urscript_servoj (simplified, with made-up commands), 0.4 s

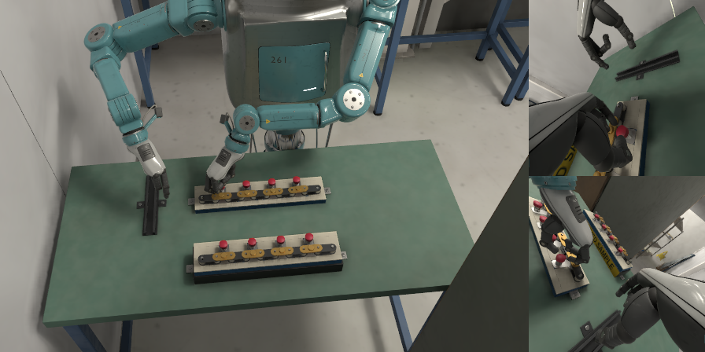R joints -21 68 18 119 72 -55 -6, 388 -393 103, 0 0 -100, 91 42 0, 45, tips 15 5 125, 15 88 126, 7 43 74. L joints 60 -16 -88 75 27 -68 49, 371 -229 45, 0 3 -100, -71 71 2, 12, tips 18 -27 107, 18 -66 108, 6 -43 74. Torso joints 369. Base. Camera 1254 -188 1170, -63 6 -78, 10 100 -1
right: servoj([-0.3611, 1.1795, 0.3089, 2.0722, 1.2518, -0.9546, -0.1059])
right: rq_move(134)
right: set_thumb([0.015, 0.005, 0.125])
right: set_index([0.015, 0.088, 0.126])
right: set_middle([0.007, 0.043, 0.074])
left: servoj([1.0443, -0.2809, -1.5331, 1.3036, 0.4781, -1.1823, 0.8559])
left: rq_move(223)
left: set_thumb([0.018, -0.027, 0.107])
left: set_index([0.018, -0.066, 0.108])
left: set_middle([0.006, -0.043, 0.074])
set_torso([0.369])
set_base([0.000, 0.000, 0.0000])

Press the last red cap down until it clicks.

right: rq_move(135)
right: set_thumb([0.015, 0.006, 0.125])
left: servoj([1.0484, -0.2783, -1.5240, 1.3173, 0.4807, -1.1892, 0.8572])
left: rq_move(242)
left: set_thumb([0.018, -0.032, 0.107])
left: set_index([0.019, -0.060, 0.108])
left: set_middle([0.006, -0.044, 0.074])
